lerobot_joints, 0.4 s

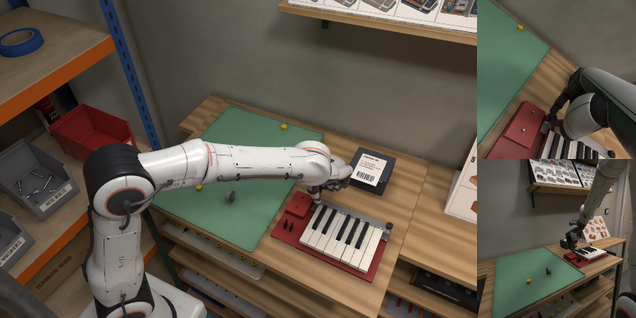R joints 36 10 108 22 40 -65, 577 -278 949, -3 -1 -100, 100 -8 -3, 0, tips 14 51 177, 25 81 178, 9 63 99, -14 58 88, -31 57 80. Torso joints 443. Base. Camera -86 -450 1801, 58 38 -71, 47 -88 -9
{"j1.pos": 36.3, "j2.pos": 10.4, "j3.pos": 107.9, "j4.pos": 21.6, "j5.pos": 40.0, "j6.pos": -64.8, "grip.pos": 0, "thumb_x.pos": 13.8, "thumb_y.pos": 50.7, "thumb_z.pos": 176.7, "index_x.pos": 25.4, "index_y.pos": 81.4, "index_z.pos": 178.1, "middle_x.pos": 9.4, "middle_y.pos": 62.9, "middle_z.pos": 99.1, "ring_x.pos": -13.8, "ring_y.pos": 58.5, "ring_z.pos": 88.4, "little_x.pos": -30.6, "little_y.pos": 56.9, "little_z.pos": 79.8, "t1.pos": 443.1, "forward.pos": 0.0, "left.pos": 0.0, "turn_left.pos": 0.0}

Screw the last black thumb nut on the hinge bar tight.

{"j1.pos": 36.3, "j2.pos": 10.4, "j3.pos": 107.9, "j4.pos": 21.6, "j5.pos": 39.9, "j6.pos": -64.7, "grip.pos": 4, "thumb_x.pos": 20.3, "thumb_y.pos": 45.6, "thumb_z.pos": 175.9, "index_x.pos": 21.6, "index_y.pos": 86.4, "index_z.pos": 177.3, "middle_x.pos": 9.4, "middle_y.pos": 62.8, "middle_z.pos": 99.1, "ring_x.pos": -13.9, "ring_y.pos": 58.5, "ring_z.pos": 88.6, "little_x.pos": -30.0, "little_y.pos": 57.0, "little_z.pos": 79.3, "t1.pos": 443.1, "forward.pos": -0.1, "left.pos": -0.1, "turn_left.pos": 0.0}
